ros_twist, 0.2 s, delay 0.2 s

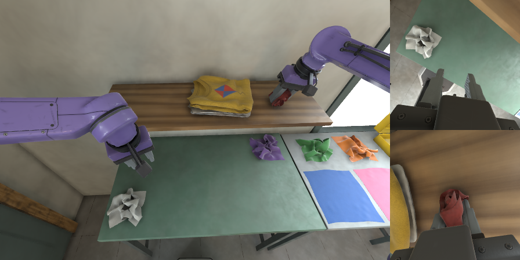R 621 -296 376, 21 21 -96, 2 -98 -21, 25. L 392 151 336, 19 -1 -98, 42 -90 9, 40. Base. Head 0 48. Camera 129 0 754, 67 0 -74, 0 -100 0

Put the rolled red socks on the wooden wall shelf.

right_twist: {linear: {x: 0.001, y: -0.016, z: 0.003}, angular: {x: 0.00, y: 0.00, z: 0.00}}
right_gripper: {position: 0.049}
left_twist: {linear: {x: 0.000, y: 0.000, z: 0.000}, angular: {x: 0.00, y: 0.00, z: 0.00}}
left_gripper: {position: 0.040}
cmd_vel: {linear: {x: 0.000, y: 0.000}, angular: {z: 0.00}}
head: {pan: 0.00, tilt: 0.00}
